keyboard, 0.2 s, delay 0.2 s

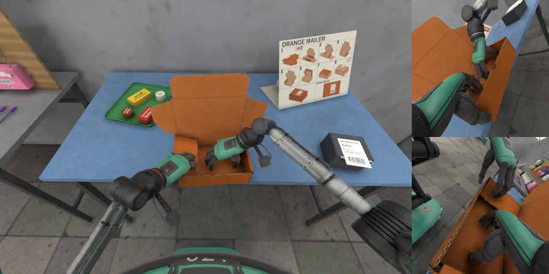R 62 561 321, -2 100 1, -100 -1 -6, 75, tips 15 2 124, 21 92 125, 4 92 125, -13 93 122, -28 94 108. L -69 512 259, 7 96 27, -62 26 -74, 66, tips 15 -7 125, 21 -87 126, 4 -89 125, -13 -88 122, -27 -90 109. Base. Head 0 48. Camera 578, 0 77 63, 100 0 0

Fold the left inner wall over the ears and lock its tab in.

R> x15 L> a4 s4 k2 e8 middle 0 1 0
